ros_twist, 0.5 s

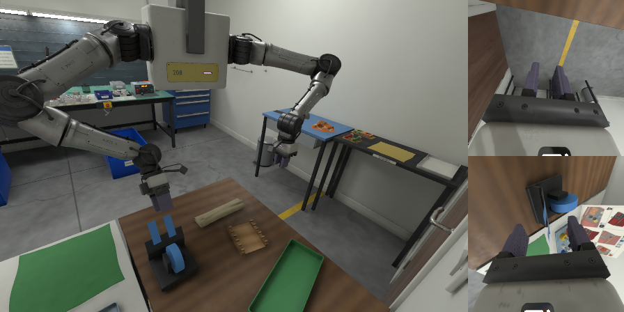R 391 -210 150, 60 11 -79, 78 15 61, 70. L 379 280 209, 0 0 -100, -99 -14 0, 25. Base. Camera 938 -286 644, -75 45 -48, 47 88 8

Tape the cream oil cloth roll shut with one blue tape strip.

right_twist: {linear: {x: 0.023, y: 0.005, z: -0.029}, angular: {x: 0.00, y: 0.00, z: -0.02}}
right_gripper: {position: 0.030}
left_twist: {linear: {x: 0.000, y: 0.000, z: 0.000}, angular: {x: 0.00, y: 0.00, z: 0.00}}
left_gripper: {position: 0.025}
cmd_vel: {linear: {x: 0.000, y: 0.000}, angular: {z: 0.000}}
